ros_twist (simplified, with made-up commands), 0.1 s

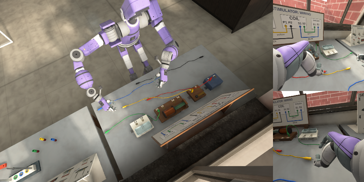R 534 -423 71, 18 62 -76, 98 -19 7, 14, tips 17 26 106, 17 67 108, 6 44 74, -10 41 66. L 578 -86 182, -8 -67 -74, -99 12 0, 14, tips 17 -27 107, 18 -67 108, 6 -44 74, -10 -40 66. Base. Camera 1053 -364 1158, -45 12 -88, 46 88 -12

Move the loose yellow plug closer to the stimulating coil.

right_twist: {linear: {x: -0.001, y: 0.007, z: -0.023}, angular: {x: 0.14, y: 0.16, z: 0.05}}
right_gripper: {position: 0.014}
right_thumb: {thumb_x: 0.000, thumb_y: 0.000, thumb_z: 0.000}
right_index: {index_x: 0.000, index_y: 0.000, index_z: 0.000}
right_middle: {middle_x: 0.000, middle_y: 0.000, middle_z: 0.000}
right_ring: {ring_x: 0.000, ring_y: 0.000, ring_z: 0.000}
left_twist: {linear: {x: 0.000, y: 0.000, z: 0.000}, angular: {x: 0.00, y: 0.00, z: 0.00}}
left_gripper: {position: 0.014}
left_thumb: {thumb_x: 0.000, thumb_y: 0.000, thumb_z: 0.000}
left_index: {index_x: 0.000, index_y: 0.000, index_z: 0.000}
left_middle: {middle_x: 0.000, middle_y: 0.000, middle_z: 0.000}
left_ring: {ring_x: 0.000, ring_y: 0.000, ring_z: 0.000}
cmd_vel: {linear: {x: 0.000, y: 0.000}, angular: {z: 0.00}}
